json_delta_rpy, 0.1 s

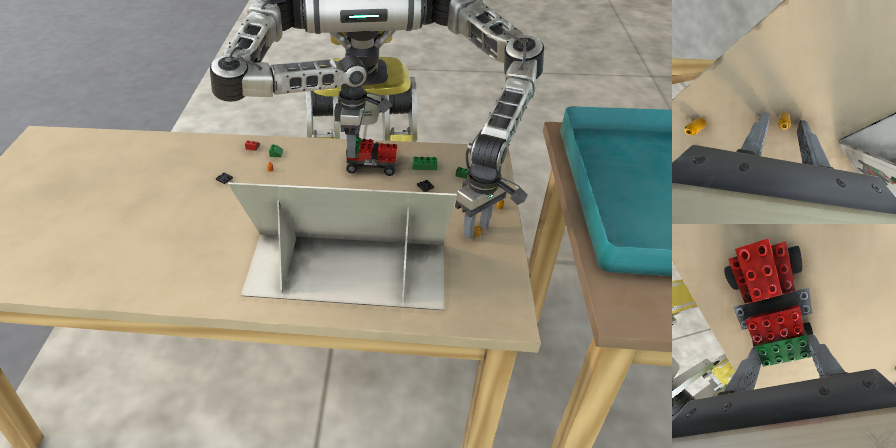R 274 -34 59, 0 0 -100, 98 -17 0, 63. L 565 236 19, -1 0 -100, 58 -81 0, 39. Base. Camera 1615 -70 948, -76 -1 -65, 1 100 -3

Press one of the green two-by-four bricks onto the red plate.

{"right": {"position": {"x": -0.4, "y": -0.1, "z": -0.9}, "grip": 0.48}}
